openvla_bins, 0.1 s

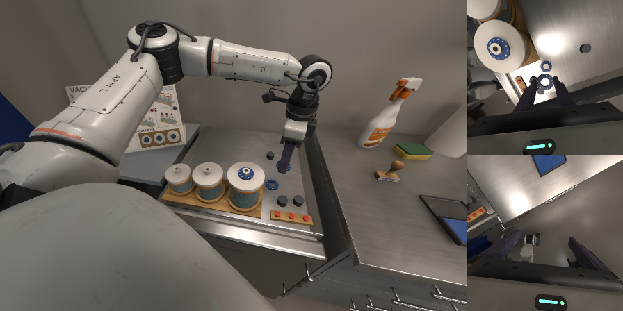R 442 190 138, 0 74 67, 69 49 -54, 128. L 159 25 491, 1 74 67, 41 -62 67, 44. Base. Head 40 42. Camera 478, 0 -74 -67

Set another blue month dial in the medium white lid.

128 128 128 128 128 128 255 113 121 121 128 128 128 75 128 128 128 128 128
